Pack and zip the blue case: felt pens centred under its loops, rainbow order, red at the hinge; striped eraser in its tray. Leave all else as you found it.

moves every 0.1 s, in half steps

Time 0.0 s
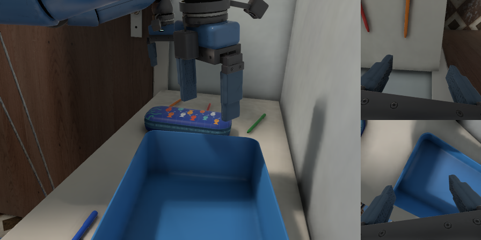C521 R511538373511599509557501418094e427498363 L490550512512599505409509539094e413508473

R500500500500500500460 L500500500500500500460
R500498508498492498460 L499498486500500500460
R501496522498480496460 L499494466500498498460
R503496528496464494500 L499490438498496494460
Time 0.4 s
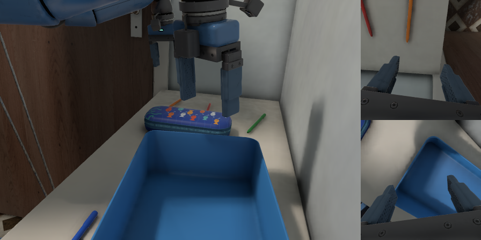C521 R512538376512599509566498425081e427498364 L490549507513599505408510538066e412508472

R503496528494448492460 L498486414499494488460
R501496526492438492468 L498482396497492482460
R501498522490434490500 L499480386493488478460
R501498520490434490500 L501480384489484478470
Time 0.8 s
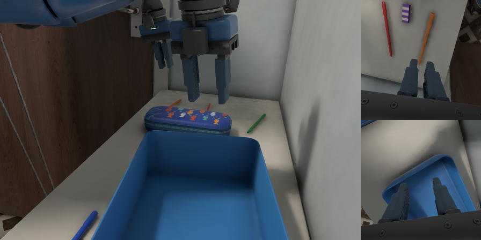C521 R512537381515598509593489464042e426498366 L490545483527596504408524530008e400509466

R501496520490434490500 L501482382485482479500
R503496518490434490500 L499482380477478485500
R503498516488432490500 L497480378466474489500
R501500516488432490500 L499480378454472494500
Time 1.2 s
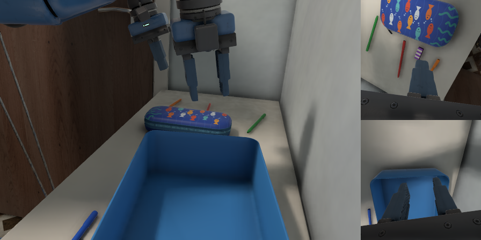C521 R513537385519598509597480516042e425499367 L489541456537592490408538507000e391508467

R501498516488434490500 L499482384442474498500
R501498516488434490500 L499482392434474501500
R501498514486434489500 L498482404432476505500
R501498514486434489500 L498480410432478509500
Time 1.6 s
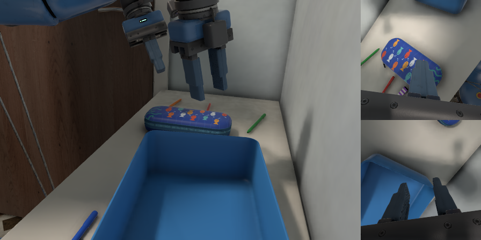C521 R513536388522597510574477563042e424499368 L489537433540580456409530472000e388508468

R501496516486434489500 L498480410431478513500
R501496514484434489500 L498480410439482515500
R501498512484434489500 L498480414451486514500
R501500514484434491500 L497484428466492511500
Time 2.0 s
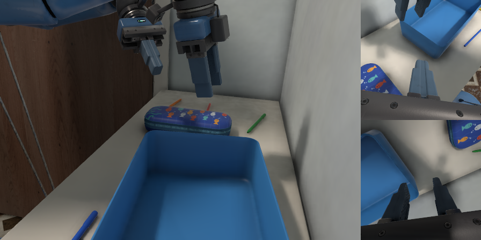C521 R513536392524596510531482593042e424499369 L488533414540561431412505453000e386507469

R501498514484434491500 L498490446480496507500
R501496514484434489500 L501492468
R501498514482434489500 L501496488
R501498514482434489500
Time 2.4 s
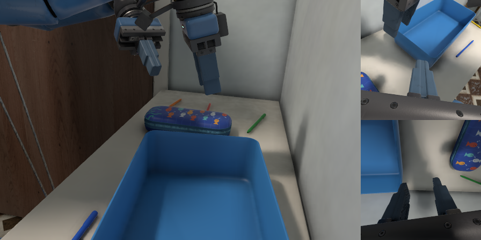C521 R514536395526596511480495598042e423499370 L488532408539558428412500452000e388508470

R501498516482434489500
R501498516482434489500
R501498516482436489500
R501498516480436489500
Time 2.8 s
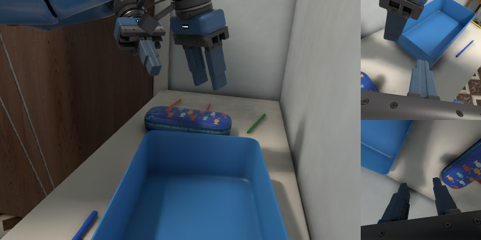C521 R514535398528595511440508580042e423499371 L488532408539558428412500452000e388508470

R501498518480434489500
R501496520480434491500
R501496522480436491500
R503496522480438489500
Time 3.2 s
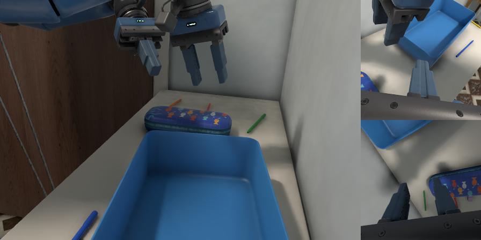C521 R515535403530595511409525533042e423499372 L488532408539558428412500452000e388508470

R503496524482440489500
R503496528484448491500
R501496528488462494500
R501498522492480496500
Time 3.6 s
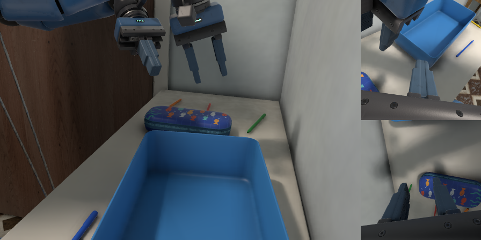C521 R515534409532594512405532497042e424498375 L488532408539558428412500452000e388508470

R500500510
R500500502500498500500
hold
hold
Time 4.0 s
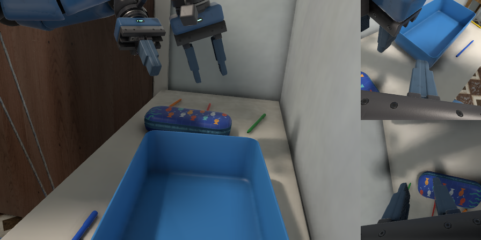C521 R515534410532594512406533495042e424498375 L488532408539558428412500452000e388508470

B501504501
B505515504
R500500502 B510530508
L504502508 B514543512
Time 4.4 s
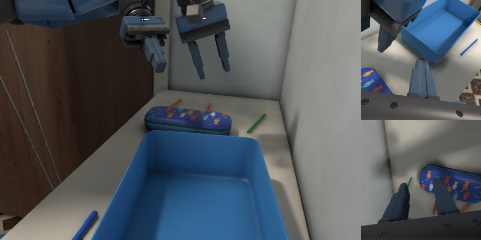C521 R518534416532594513406533494042e428498382 L490532414541558429413501451000e390508477

B516551514
B516553514
L500500504498500500500 B515549513
B513541512
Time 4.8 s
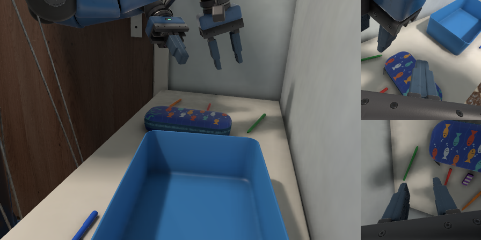C521 R530534449531594513406532489042e439498406 L503532446544557430415499447000e398508499

B510529509
B505515504
L499498492
hold
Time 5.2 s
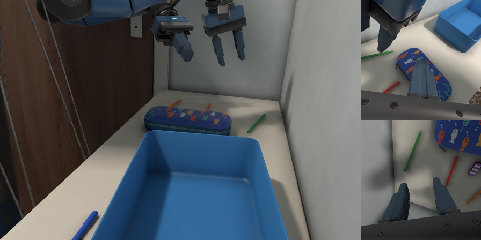C521 R532534456531594514406532488042e444498415 L505532453544557431416500446000e400508507

hold
hold
hold
hold
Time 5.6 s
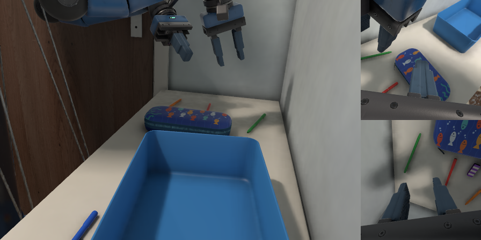C521 R532534455531594514406533488042e443498414 L504532451545557431416500446000e400508507

R502504502 L502504502 B500500500
R498516498e500516500 L498516498e500516500
R498532496e500534500 L498532496e500534500
R498544498e500542500 L498544498e500542500
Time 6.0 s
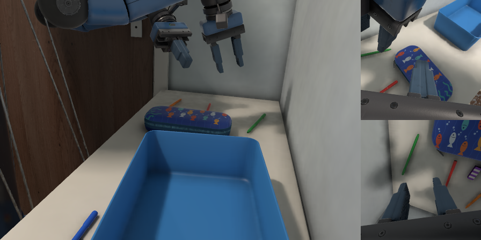C521 R532540455531594514406533488042e443502414 L504538451545557431416500446000e400511507

R502550502e498542500 L502550502e500540500
R502546502e498540500 L502544502e500540500
R500540500e500540500 L500538500e500540500
R498534500e500540500 L498534500e500540500
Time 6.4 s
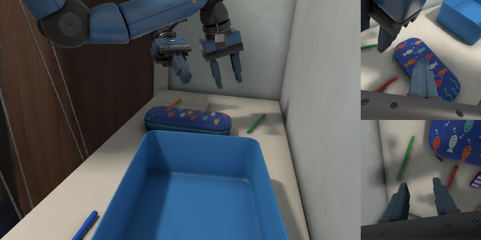C521 R532550455531594514406532488042e443511414 L505548452545557431416500446000e400520507

R498522498e502538502 L498524500e502538500
hold
R500500500
L500500500
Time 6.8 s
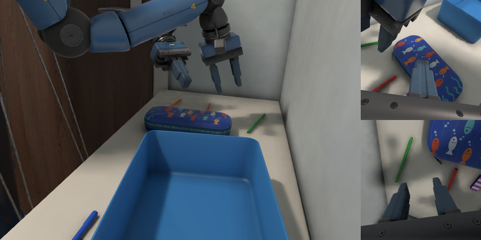C521 R532551455531594514406533488042e443516414 L505549452545557431416500446000e400525507

hold
hold
R496518500495500509500 L504510486498500498500
R492536499489500523500 L507520471496500498500
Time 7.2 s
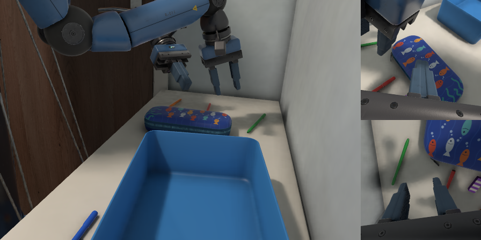C521 R531555455526596511405527487042e444515415 L505551449545556431416500446000e400525507

R492544499486502535500 L511530457493502495500
R490546499484502538500 L514538449491502493500
R490552499486500531500 L510544463493500495500
R492558499492500517500 L504546480
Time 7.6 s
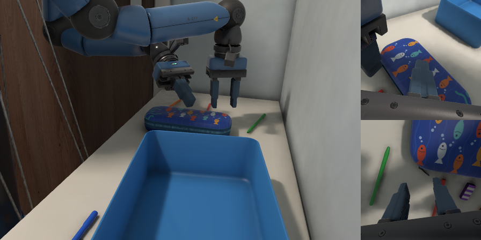C521 R529566455501600501401501486042e455507420 L508560441546551427416500446000e404526507

R494550499495500507500 L499540492498500500500
R496536500498500502460 L498530498
R500520500500500498460 L496528502
R504508498502500498460
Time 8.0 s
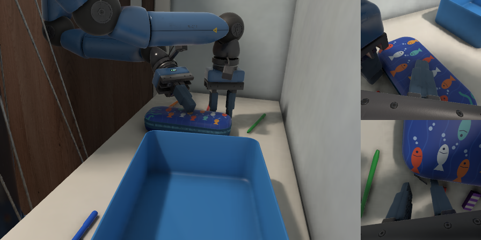C521 R528573455500600500401500486027e457506421 L508562440548548426416501446000e405525507

R504502498502500500466
hold
R504502500
hold
